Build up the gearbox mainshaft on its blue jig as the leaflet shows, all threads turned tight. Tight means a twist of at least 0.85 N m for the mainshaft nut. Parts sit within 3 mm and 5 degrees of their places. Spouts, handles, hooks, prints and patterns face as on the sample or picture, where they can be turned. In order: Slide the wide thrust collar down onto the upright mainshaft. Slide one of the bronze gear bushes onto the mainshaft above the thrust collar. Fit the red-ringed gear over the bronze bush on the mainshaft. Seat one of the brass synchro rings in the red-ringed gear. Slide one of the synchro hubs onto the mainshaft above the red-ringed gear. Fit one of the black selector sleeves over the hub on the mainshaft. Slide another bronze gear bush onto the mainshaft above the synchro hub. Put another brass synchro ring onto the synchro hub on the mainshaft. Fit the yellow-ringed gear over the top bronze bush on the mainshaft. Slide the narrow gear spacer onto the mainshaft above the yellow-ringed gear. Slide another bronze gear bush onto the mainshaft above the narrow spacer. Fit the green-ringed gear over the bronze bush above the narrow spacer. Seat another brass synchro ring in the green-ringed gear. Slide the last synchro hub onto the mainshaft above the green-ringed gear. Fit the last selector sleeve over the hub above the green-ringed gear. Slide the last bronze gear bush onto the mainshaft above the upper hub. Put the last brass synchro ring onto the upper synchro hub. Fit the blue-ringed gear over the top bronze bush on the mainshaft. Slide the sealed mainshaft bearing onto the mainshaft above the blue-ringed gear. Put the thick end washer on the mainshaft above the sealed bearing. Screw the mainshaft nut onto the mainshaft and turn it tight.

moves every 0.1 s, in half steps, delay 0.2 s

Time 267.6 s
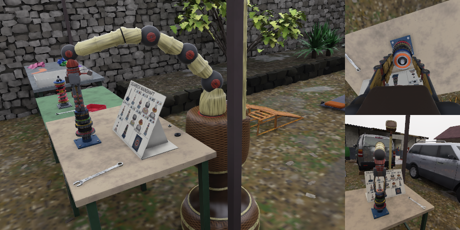C520 R368610609499600500472500596059e470531633

hold
hold
hold
R504496501
R504494501
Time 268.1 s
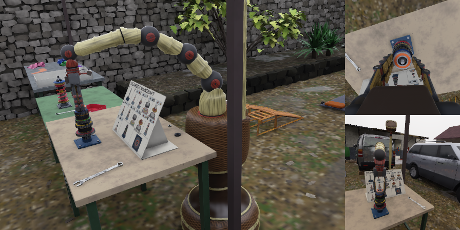C520 R368610609500600500472500596063e470531633

R504488501
R502480500
R502478500
R502480500
hold
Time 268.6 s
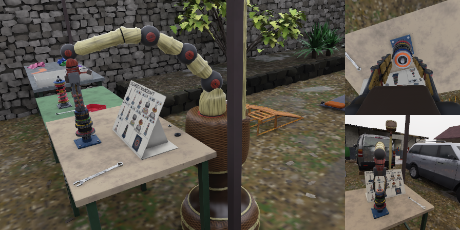C520 R369608609500600500472500596069e471530633

R502492500
hold
R504496501500500500464
hold
hold
hold
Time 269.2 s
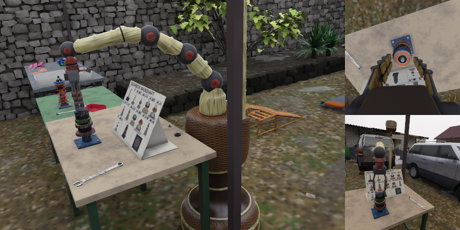C520 R368606609500600500472500596069e471530633

hold
hold
hold
hold
hold
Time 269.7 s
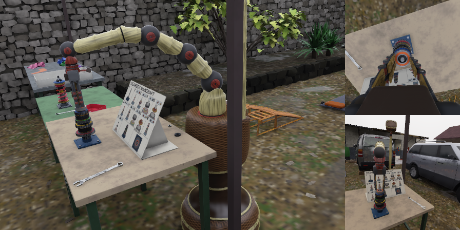C520 R369606609500600500472500596040e471530633

hold
R502500498
R502508498
R502514500
R504516501
R504522501
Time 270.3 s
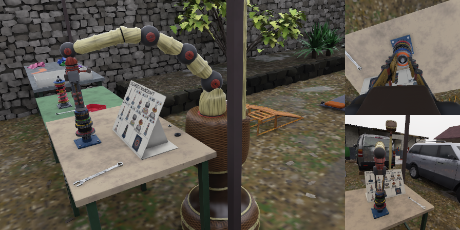C520 R368607609500600500472500596033e470531633

R504530501
R504538501
R504542501
R504548501500500498500
R504552501
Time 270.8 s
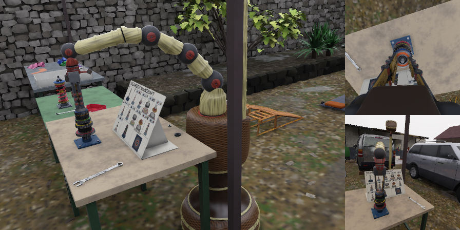C520 R368608609499600500472500596033e470531633

R504554501
hold
hold
R504536501501500496511
R504520501
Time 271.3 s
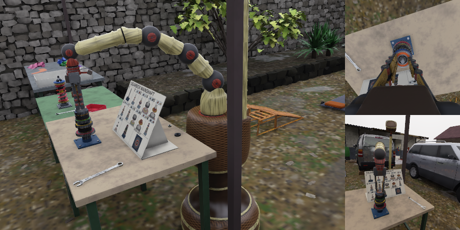C520 R368609609499600500472500596033e470532633

R504504501
R504492501
R504488501
hold
hold
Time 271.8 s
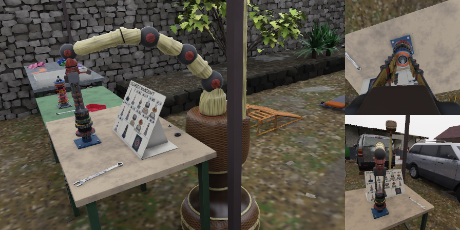C520 R368609608501600500472500596040e469532633

hold
hold
hold
hold
hold
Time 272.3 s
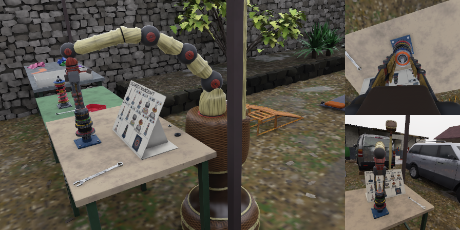C520 R368608609500600500472500596044e470530633

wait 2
R506480501
R514460501500500500510
R543446501
R574448499
R600456501500502502500
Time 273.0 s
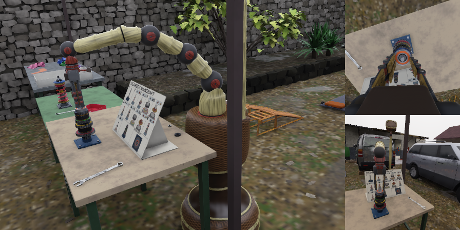C520 R369605609500600500472500596044e472529634

R610466501
R615472500
R613474499
R612474501
R614474502
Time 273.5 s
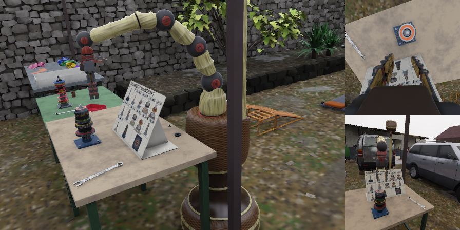C520 R392595609499600500473500596054e494511637

R614472502
R614472502500502498500
R612472503
R612472501
R612474501
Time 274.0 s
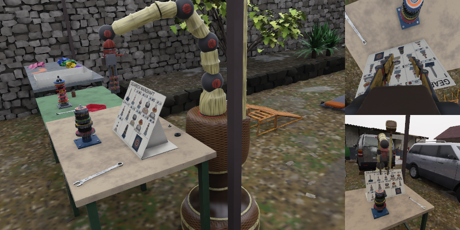C520 R421589610498600500473500596054e520499642

R612472501
R612472503
R612472503499502496500
R612472503
R612472503
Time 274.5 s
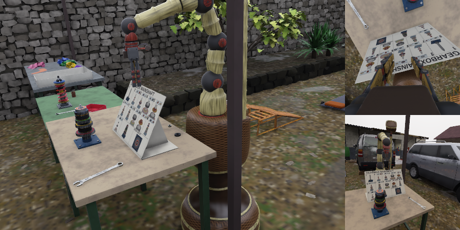C520 R449584611498600500474500597054e545494650

R612472503500500498500
R612476501
R612488503500502498500
R605510504
R583546503
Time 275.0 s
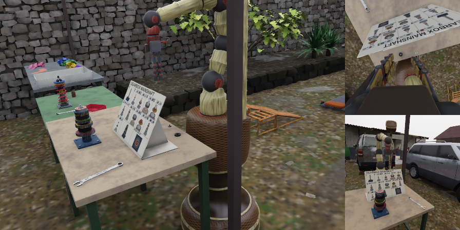C520 R478578612499600500475500597054e569495662

R555578501
R526602501
R510608502
R502612500
R502610502
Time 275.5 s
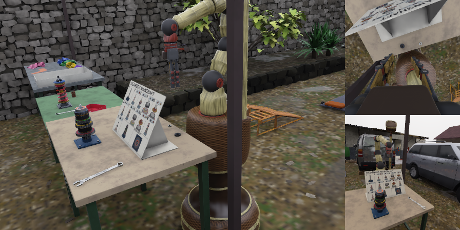C520 R496589612499600500476500597054e578499671

R502610502
R502610502
R502610502
R502608502
R502604502
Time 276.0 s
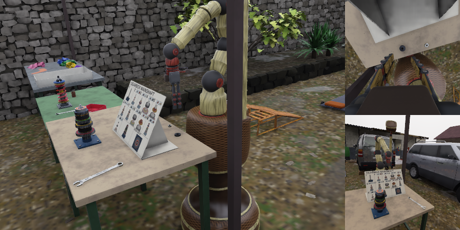C520 R496621612500600500476500597054e568499664

R500596502498502502500
R500574502
R500550502
R500522502
hold
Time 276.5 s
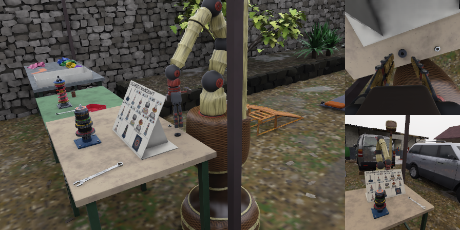C520 R496647612501600500477500597054e553501653

hold
hold
hold
hold
hold
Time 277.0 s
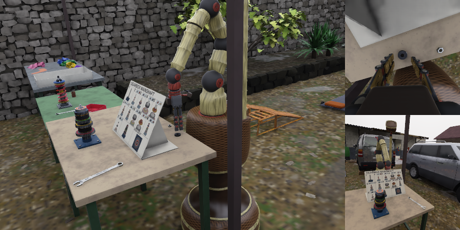C520 R496650612500600499477501597054e551502651

R499498504
hold
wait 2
R500510502
R498524502
R500536502
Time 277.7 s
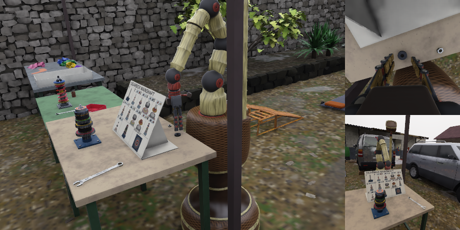C520 R496650612500600499477501597054e551502651

R500538502500500500490
R502532502
R502522502
hold
hold
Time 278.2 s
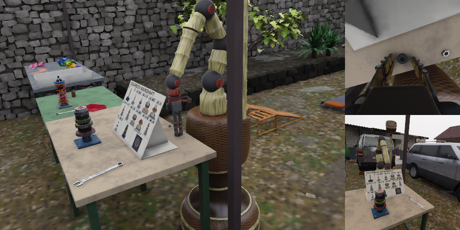C520 R495659612500600500477500597054e543504646

R500496502
R500498502500500500460
R500498502500500500460
R502498502500500500460
hold
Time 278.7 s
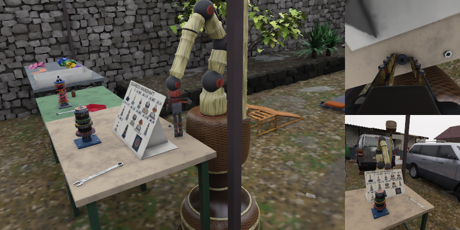C520 R496660612500600500477500597041e542504645

hold
hold
hold
hold
R500478502
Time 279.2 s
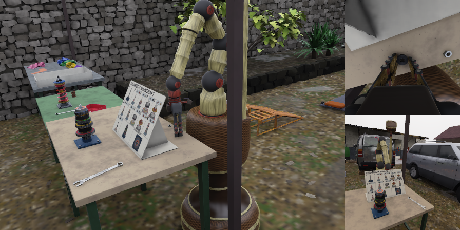C520 R496660612500600500477500597034e542504645

R500454502
R500422502
R502402502
R498388502
R498382502
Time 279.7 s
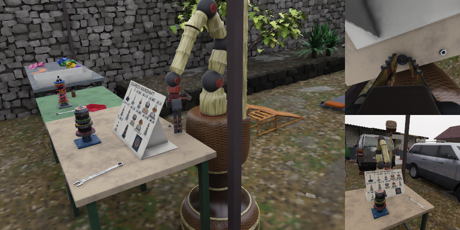C520 R496655612500600500476500597034e549502650

R498380502
R500380502
R500380502
R498380500
R498380502
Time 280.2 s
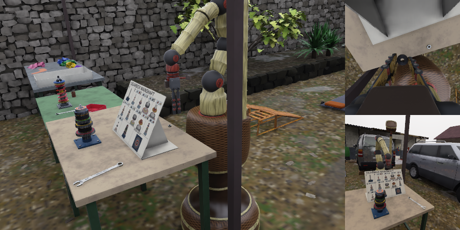C520 R496624612499600499476500597034e568499663

R498378502
R496378501
R489382502
R463396502
R433416500
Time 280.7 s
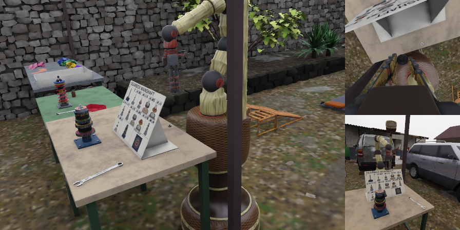C520 R495594612500600499476500597034e578499670

R404454500
R388488499
R381512501
R381518501
R383522504
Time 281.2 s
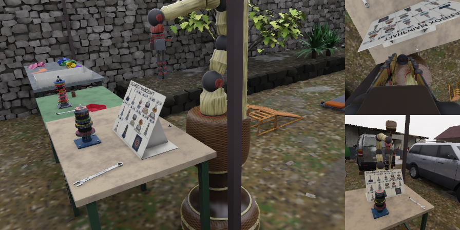C520 R481577612501600500476501597034e568495661

R383522502
R385522502
R383522502
R383522502
R383522502
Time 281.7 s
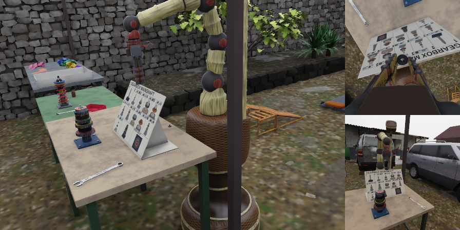C520 R452582611501600500477500597034e543494649

R383522502
R383522502
R384522500
R382522499
R384522500
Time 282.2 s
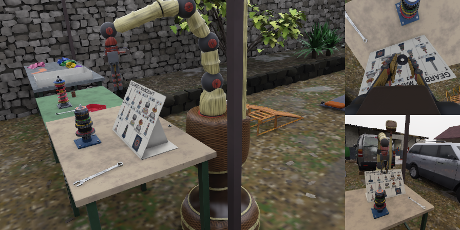C520 R419588610501600500477500597034e517500641

R384522500
R384522500
R385524500
R387524501
R398524499
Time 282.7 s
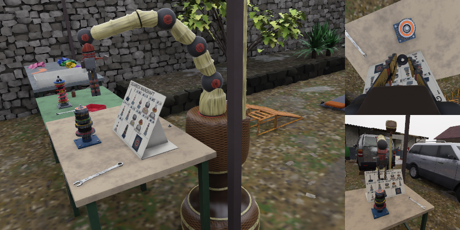C520 R393593609501600500476500597034e490513636

R431528500
R465532501
R492518500
R502506500
hold
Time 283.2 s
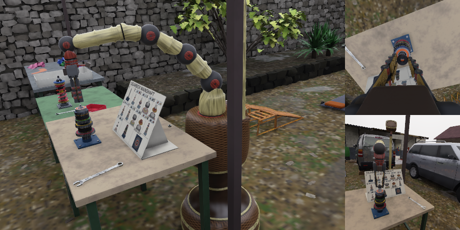C520 R368600609501600500476500597034e471529634

hold
hold
hold
hold
R506494499
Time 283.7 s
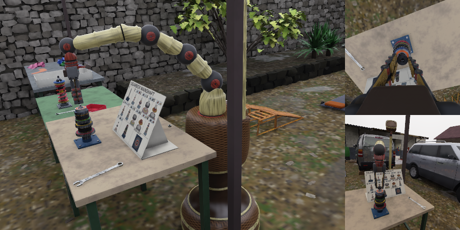C520 R368602609500600500477500597034e471530634

hold
hold
hold
R502506498
R502518498
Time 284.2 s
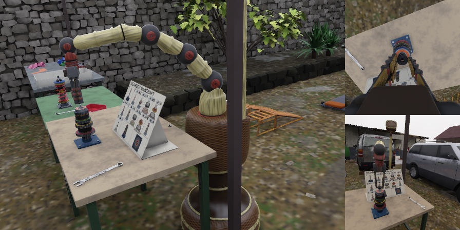C520 R368601609500600500477500597034e471529634

R504526499
R502524498
R502520500
R502516500
hold
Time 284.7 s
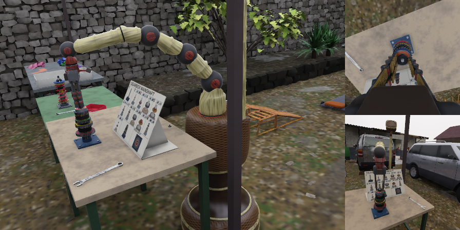C520 R368607609500600500477500597034e471530633

hold
R504500499500500500514
hold
hold
hold
R502498500
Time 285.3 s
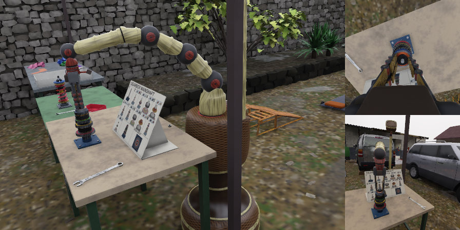C520 R368608609500600500477500597035e470531633

hold
hold
hold
R504478501500498500500
R508456502500494500500
R523428507500492502500
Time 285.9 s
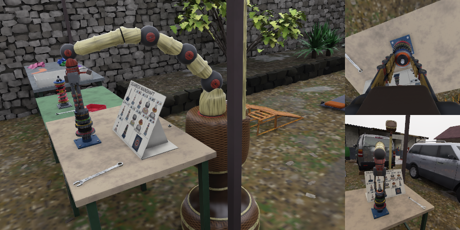C520 R368609609500600500476500597048e470531633

R543418511500490500492
R562428517500480500500
R575452522500472500500
R590470527500470500500
R602474530500470498500
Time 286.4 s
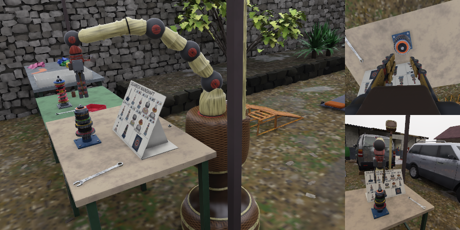C520 R377593612500600500465500594045e478522635

R612476532500470498500
R612478532500472498500
R612476532500472498500
R612478532500472498500
R612476532500472498500
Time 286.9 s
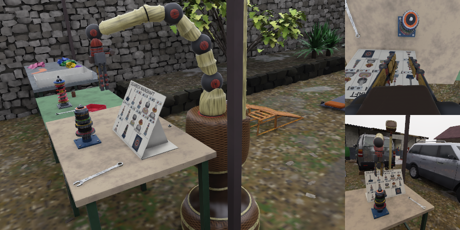C520 R403588620499600500442500582040e503505642

R612476532500472498500
R609476533500472498500
R609478533500472498500
R609478533500472498500
R611476534500472498500
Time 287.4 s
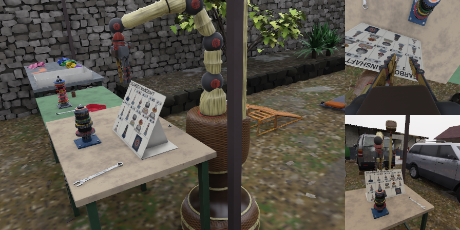C520 R431583628499600500424499565040e530496648

R611476534500472498500
R611476534501472496500
R609476533501470496500
R607480533500470498500
R606492533500468498500
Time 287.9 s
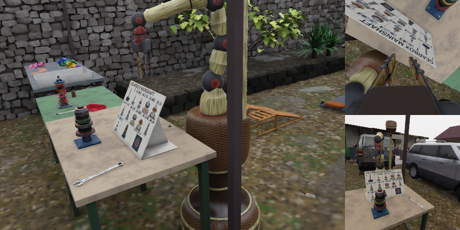C520 R459578637499600500410499544040e558494654

R600510531500466498500
R579546525500470498500
R555580518500478498500
R529604510501484496500
R511608504500486498500
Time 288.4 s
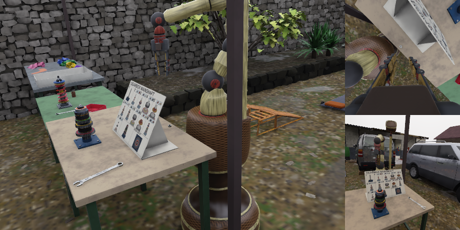C520 R482583644499600500402499518040e584498656

R502612502500486498500
R502612502500486500500
R502612502500486500500
R502610502500486502500
R502612502500486502500
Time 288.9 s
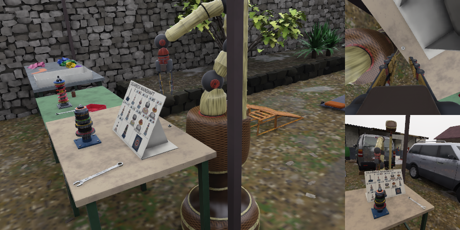C520 R484612645501600500400501506040e579499655

R502610502500486502500
R502606500500486502500
R500598500500488502500
R502576502500490502500
R502550502
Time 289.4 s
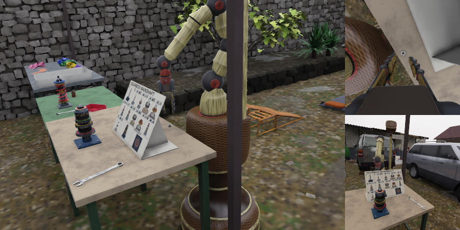C520 R484641645501600500400501493040e561500653

R502522502500496502500
hold
hold
hold
R500498500
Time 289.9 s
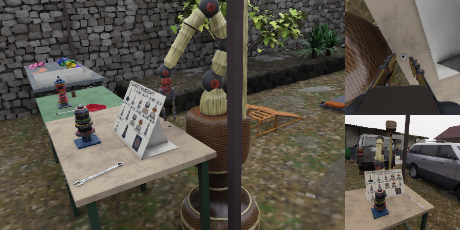C520 R485650645500600500401500488040e550501652

hold
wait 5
R499498504
hold
hold
hold
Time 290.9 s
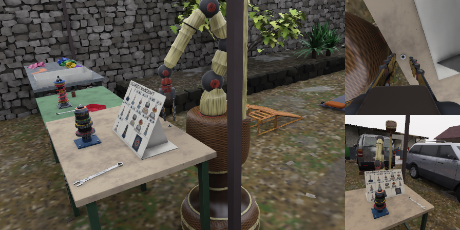C520 R484651645500600500401500489040e550501652

R500508502500496500500
R499518504498490500500
R499532506498490500500
R497538503500494502489
R500536502
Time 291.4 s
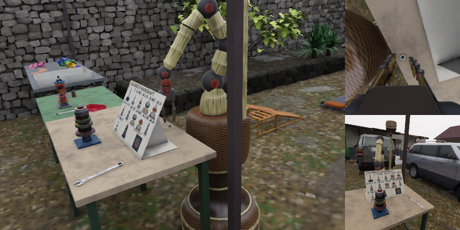C520 R484653646501600500401501484040e548502652

R502526502
R503512503
hold
hold
R500498500500500500469
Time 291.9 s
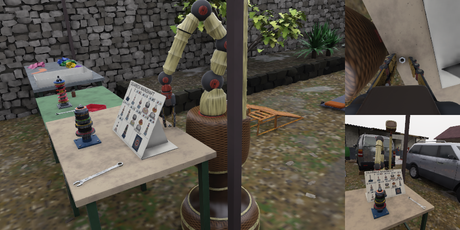C520 R484661646500600500401500483038e540504651

R500498500
hold
hold
hold
hold
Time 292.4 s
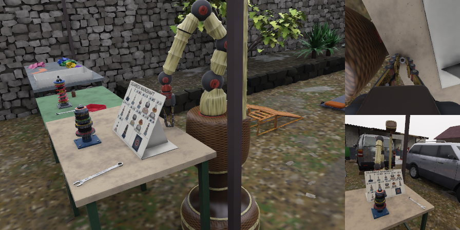C520 R484661646500600500401500483018e540504651

hold
hold
R500478502500498500500
R496458507500494500500
R482440525500488500500
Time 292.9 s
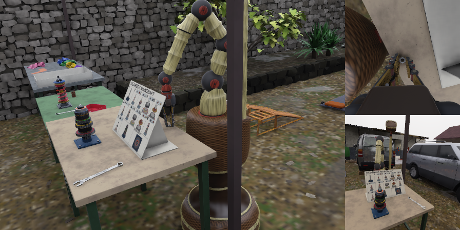C520 R484661646500600500401500483018e540504651

R468436546500484500500
R449444569500480500500
R437458585500476498500
R431466594500476498500
R431468594502476500500
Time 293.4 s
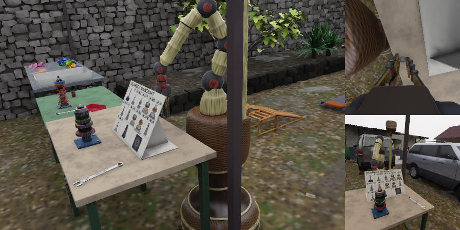C520 R476647656500600499405499470018e547501653

R433468594502476502500
R433466594502476502500
R431466592502476500500
R428466589502474500500
R419464575502472500500
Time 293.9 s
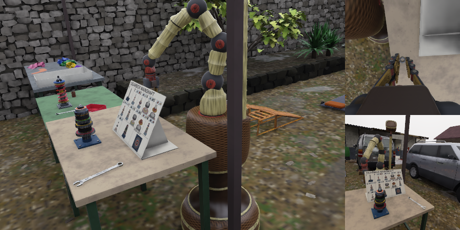C520 R458639679500600498413499451018e535501657

R409462554502470502500
R400460520503470503500
R396460488502472502500
R397462464502474500500
R400464452500476502500
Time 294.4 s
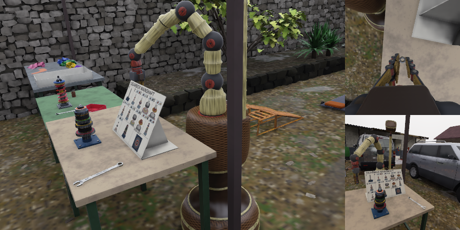C520 R435630692500600500428500431018e520504664

R403466445500478502500
R409464440498478502500
R414464431498476502500
R420464424500476502500
R430464416500474502500
